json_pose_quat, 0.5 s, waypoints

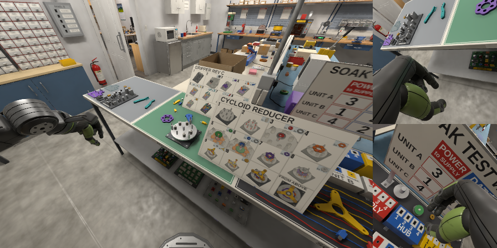R 428 -649 1157, -1 0 -100, 90 -44 -1, 19, tips 15 30 125, 24 64 126, 6 64 125, -10 40 66, -22 39 59. L 433 344 1032, 1 0 -100, -99 -13 -1, 12, tips 15 -28 125, 15 -66 126, 6 -44 74, -10 -40 66, -21 -39 59. Base. Head 0 41. Camera 105 -1 1400, 75 0 -66, 0 -100 0
{"right": {"position": [0.428, -0.649, 1.157], "rotation": [0.002, -0.850, -0.528, 0.005], "gripper": 0.019, "thumb": [0.015, 0.030, 0.125], "index": [0.024, 0.064, 0.126], "middle": [0.006, 0.064, 0.125], "ring": [-0.010, 0.040, 0.066], "little": [-0.022, 0.039, 0.059]}, "left": {"position": [0.433, 0.344, 1.032], "rotation": [0.002, -0.753, 0.658, -0.003], "gripper": 0.012, "thumb": [0.015, -0.028, 0.125], "index": [0.015, -0.066, 0.126], "middle": [0.006, -0.044, 0.074], "ring": [-0.010, -0.040, 0.066], "little": [-0.021, -0.039, 0.059]}, "base": [0.000, 0.000, 0.000], "head": [0.001, 0.721]}

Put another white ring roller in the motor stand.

{"right": {"position": [0.426, -0.651, 1.035], "rotation": [0.001, -0.851, -0.525, 0.007], "gripper": 0.018, "little": [-0.021, 0.039, 0.059]}, "left": {"rotation": [0.002, -0.753, 0.658, -0.004], "gripper": 0.011, "index": [0.015, -0.065, 0.126], "middle": [0.006, -0.044, 0.073]}, "head": [0.003, 0.720]}
